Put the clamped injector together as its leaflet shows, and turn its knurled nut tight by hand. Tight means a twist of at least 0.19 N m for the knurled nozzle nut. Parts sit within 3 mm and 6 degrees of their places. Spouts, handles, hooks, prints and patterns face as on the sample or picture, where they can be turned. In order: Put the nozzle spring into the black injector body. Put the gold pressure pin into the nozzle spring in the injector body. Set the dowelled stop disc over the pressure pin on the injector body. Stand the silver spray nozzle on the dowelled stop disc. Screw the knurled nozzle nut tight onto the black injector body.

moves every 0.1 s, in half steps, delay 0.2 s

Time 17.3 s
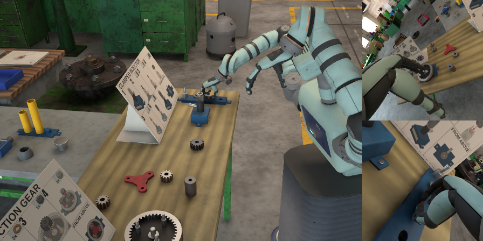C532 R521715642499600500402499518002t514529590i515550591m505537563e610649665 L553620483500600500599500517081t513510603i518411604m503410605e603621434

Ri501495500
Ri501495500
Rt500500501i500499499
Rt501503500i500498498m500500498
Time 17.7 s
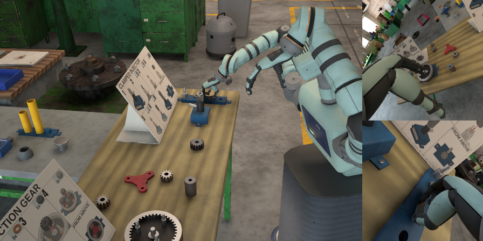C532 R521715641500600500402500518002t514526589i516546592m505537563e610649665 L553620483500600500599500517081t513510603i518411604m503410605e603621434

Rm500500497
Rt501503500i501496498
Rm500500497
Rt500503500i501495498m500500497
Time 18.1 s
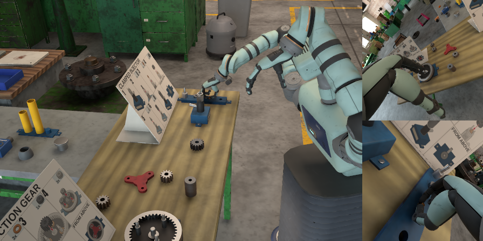C532 R521715641499600500402500518001t515528589i516546592m505537560e610649665 L553620483500600500599500517081t513510603i518411604m503410605e603621434

R503498500
R503492500
R503484500m500500497
R501464499
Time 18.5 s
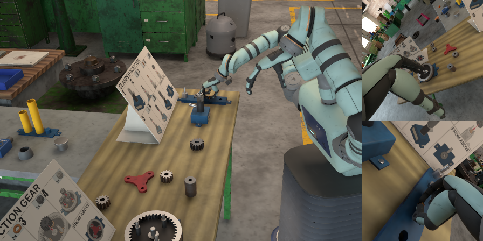C532 R521715642500600500402500518001t515528589i516546592m505537557e610649665 L553620483500600500599500517081t513510603i518411604m503410605e603621434

R502446493t500501500i500497498
R500430482t500502500i500496498m500500501e496506504
R493418468t500502500
R488418457i500498500
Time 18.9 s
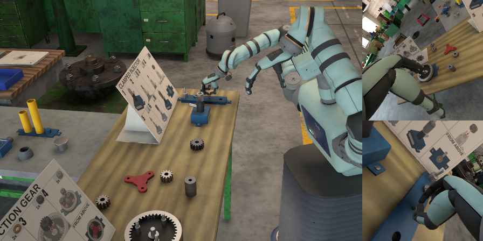C532 R521706641500600500402500518000t515529589i516542591m505537555e612649665 L553620483500600500599500517081t513510603i518411604m503410605e603620434

R488438457t500503499i500498499
R494470476t501503499i501497499m500500499
R500490494t501503499
R504496502500500500500t500503499
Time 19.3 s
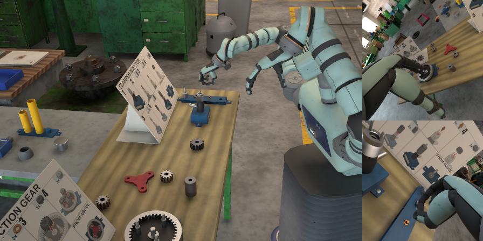C532 R518692632500600500402500518000t515531589i516541591m505537556e607649665 L552620483500600500599500517081t513510603i518411604m503410605e603620434

Rt500502500i500499500
Rm500500501
hold
R505508506t500501500i499501500m500500502
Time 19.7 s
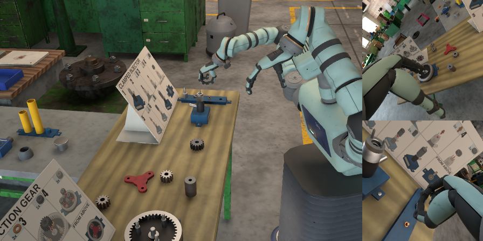C532 R518691633500600500402500518000t515532590i517541591m505537555e607649665 L553620483500600500599500517081t513510603i518411604m503410605e603620434

R508522517t500497500i499507500m500500504
R511538528t500493501i499512500m500500505
R515552535i498512500m500500505
R512550532t500495500
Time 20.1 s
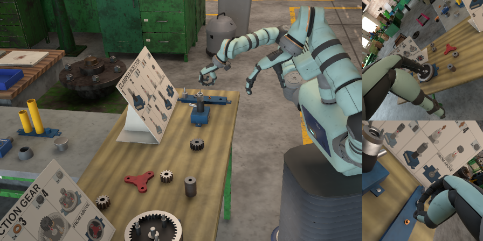C532 R519697636500600500402500518000t515529590i516547591m505537559e610649665 L553620483500600500599500517081t513510603i518411604m503410605e603620434

R509536522t500497500
R507520510
hold
hold
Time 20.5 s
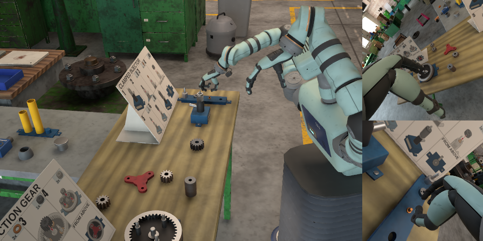C532 R521706642500600500402500518009t515524591i515555591m505537562e613648665 L553620483500600500599500517081t513510603i518411604m503410605e603620434

hold
hold
R501510499
R501526501
R503528500
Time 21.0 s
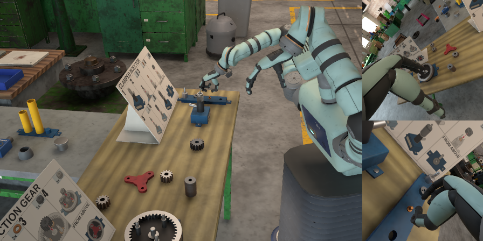C532 R521707642500600500402500518009t515524591i515555591m505537562e612648665 L553620483500600500599500517081t513510603i518411604m503410605e603620434

R501526499t500503500i500497500
R501518499t500505500i500495500
R503512497
R503506497i501495500
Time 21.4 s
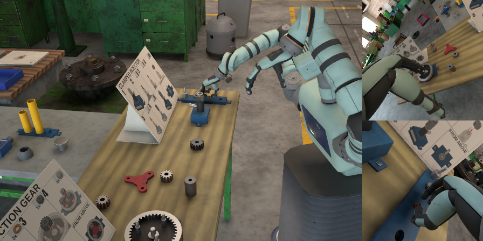C532 R521714642500600500402500518006t515526591i515553592m505537562e611649665 L553620483500600500599500517081t513510603i518411604m503410605e603620434

R503502500i501495500
Ri500495500
Rt500495501i500497500
Rt500499500i500498499
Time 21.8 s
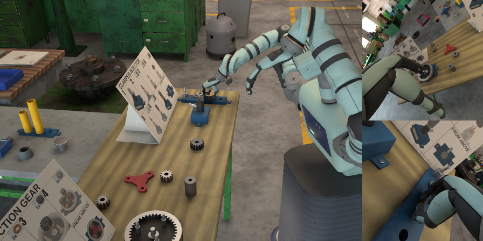C532 R521715642500600500402500518000t514529590i515548592m505537562e610649665 L553620483500600500599500517081t513510603i518411604m503410605e603620434

Rt501501499i501497497m500500497
Ri501498498
Rt501503500i501497499
Ri500497499m500500497
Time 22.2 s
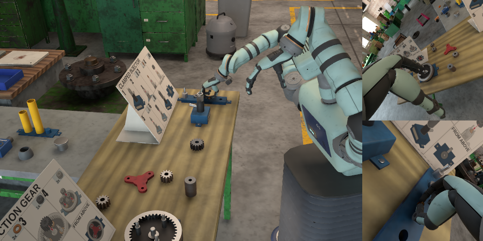C532 R521715642500600500402500518001t515528589i516547591m505537560e610649665 L553620483500600500599500517081t513510603i518411604m503410605e603620434

Rt500502500
Rm500500497
Rt500502500m500500497
hold
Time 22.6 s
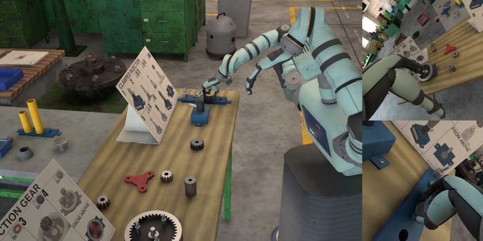C532 R521715642500600500402500518000t515529589i515547592m505537557e610649665 L553620483500600500599500517081t513510603i518411604m503410605e603620434

R503494500
R503490500
R501486501t500503499i501496498m500501499e500508503
R503484500
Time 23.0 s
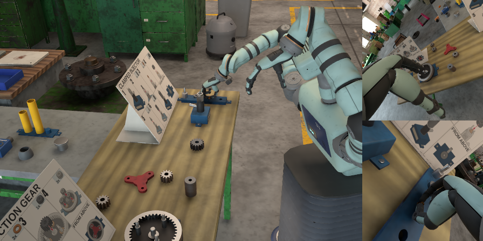C532 R521714642500600500402500518000t515529590i515547592m505537555e611648665 L552620483500600500599500517081t513510603i518411604m503410605e603620434

hold
hold
hold
R501492499
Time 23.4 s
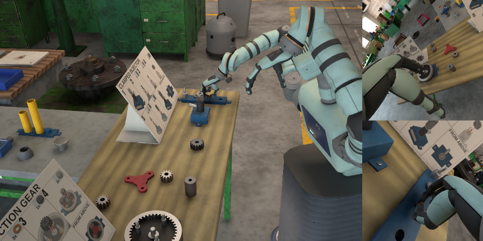C532 R521713642500600500402500518001t515529590i516547592m505538554e611649665 L553620483500600500599500517081t513510603i518411604m503410605e603620434

R501488499
R503484497
R503482497
R501474499
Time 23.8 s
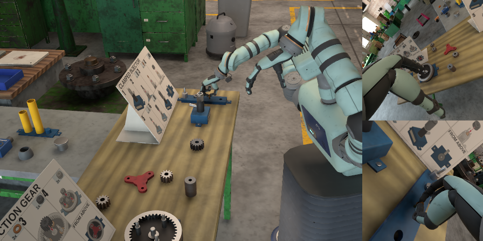C532 R521711642500600500402500518000t515529590i516547592m505538554e612649665 L553620483500600500599500517081t513510603i518411604m503410605e603620434

R502464496
R498446486
R494430476
R490420458
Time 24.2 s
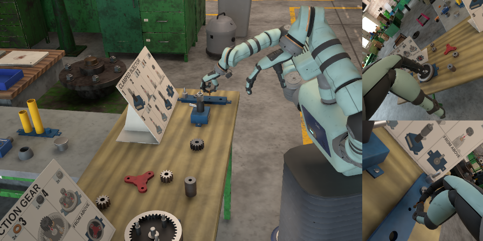C532 R521703640500600500402500518000t515529590i516547592m505538554e612649665 L553620483500600500599500517081t513510603i518411604m503410605e603620434

R485420441
R481426431
R479432425
R476440419
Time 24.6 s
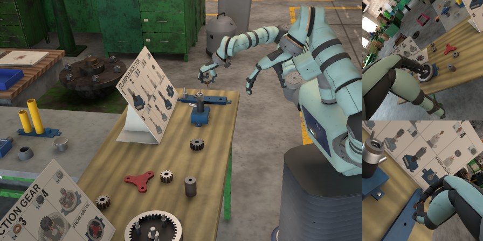C532 R517687629500600500402500518000t515529590i516547592m505538554e603649665 L553620483500600500599500517081t513510603i518411604m503410605e603620434

R476450417
R478462418e391526474
R482478425
R487496447
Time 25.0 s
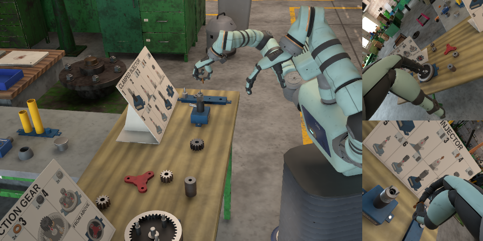C532 R511676611500600500402500518000t515529590i516547592m505538554e580655662 L552620483500600500599500517081t513510603i518411604m503410605e603620434

R495512470
R501510489
hold
hold
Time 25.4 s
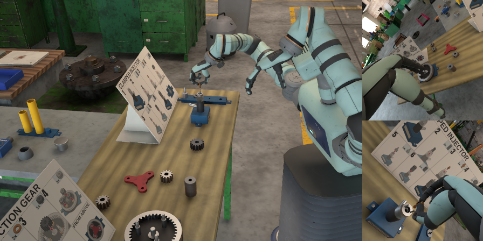C532 R509677603500600500402500518000t515529590i516547592m505538554e572656658 L553620483500600500599500517081t513510603i518411604m503410605e603620434

R501498499
R501498499501498501500
R503496500509498513500
R503496500516500521500
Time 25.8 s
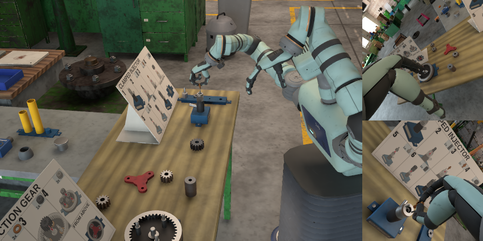C532 R509678603500600500402499518000t515529590i516547592m505538554e572656658 L553620483500600500599500517081t513510603i518411604m503410605e603620434

R504500499
R501506499501500501500
R501508499500500500500
R503506500503500503500
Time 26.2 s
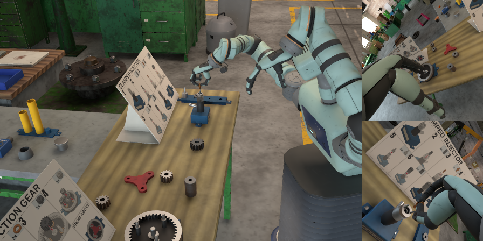C532 R509678603491599507402490517000t515529590i516547592m505538554e573656659 L553620483500600500599500517081t513510603i518411604m503410605e603620434

R503506500
R503506500
R503506500
R501506499
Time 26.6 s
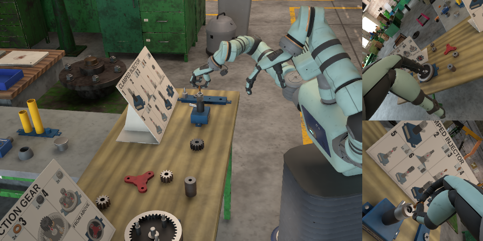C532 R509681603490599508402488517000t515529590i516547592m505538554e573657659 L553620483500600500599500517081t513510603i518411604m503410605e603620434

R501506499
R504506499
R504506499
R503506500
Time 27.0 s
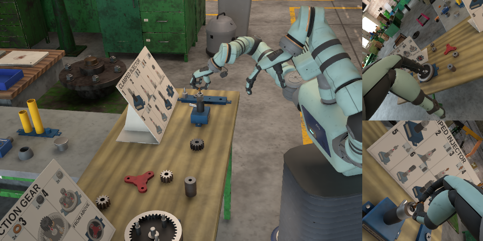C532 R509683603490599508402488517000t515529590i516547592m505538554e574657659 L553620483500600500599500517081t513510603i518411604m503410605e603620434

R500504500
R501504499
R503504500
R503502500
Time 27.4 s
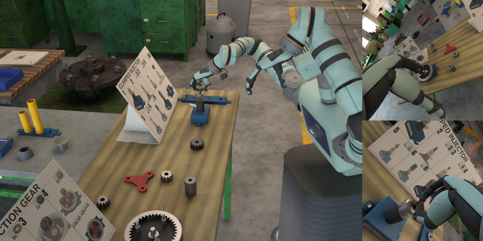C532 R509685603490599508402488517000t515529590i516547592m505538554e574657660 L553620483500600500599500517081t513510603i518411604m503410605e603620434

R503504500
R501506499
R503504497
hold
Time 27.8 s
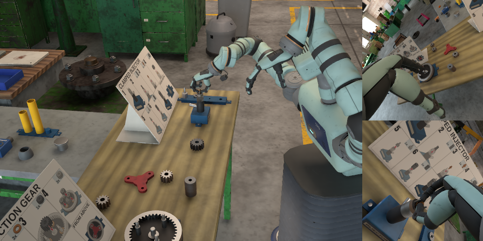C532 R509686604489599508402488517000t515529590i516547592m505538554e574658660 L553620483500600500599500517081t513510603i518411604m503410605e603620434

hold
Rt501502500i500498499
Rt501501500m500499502
hold
